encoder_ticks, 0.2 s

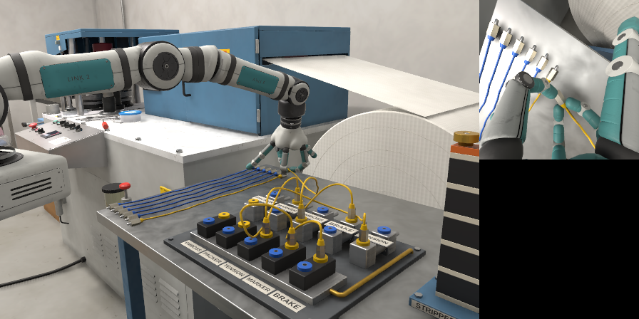R joints 24 76 31 14 67 101, 796 -258 836, 18 17 -97, -62 -75 -25, 21, tips 0 -18 132, 112 -36 130, 12 15 133, -12 15 133, -109 -35 133. Torso joints 654. Base. Camera -289 -756 1189, 82 50 -26, 51 -86 -3
2316,2918,2400,2210,2811,3199,21,0,-18,132,112,-36,130,12,15,133,-12,15,133,-109,-35,133,654,0,0,2048

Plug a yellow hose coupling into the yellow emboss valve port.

2316,2911,2394,2208,2826,3203,6,0,-14,129,105,-34,136,9,12,130,-9,13,130,-103,-33,138,654,0,0,2048
